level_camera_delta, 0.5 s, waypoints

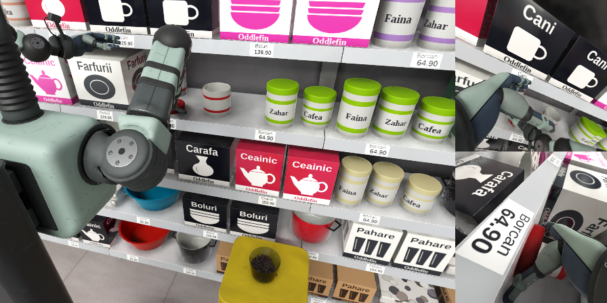R -219 487 1064, 38 57 73, -86 -7 50, 81, tips 12 -31 89, 17 110 90, 3 110 91, -11 111 88. L -338 206 904, 97 18 14, 13 3 -99, 81, tips 13 10 103, 18 -89 104, 3 -89 105, -11 -90 102. Camera 1522, 0 55 84, 100 0 0

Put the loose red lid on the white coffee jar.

R510503494500500500500t501500501i500499500m500499500r500499500 L500500500500500500500
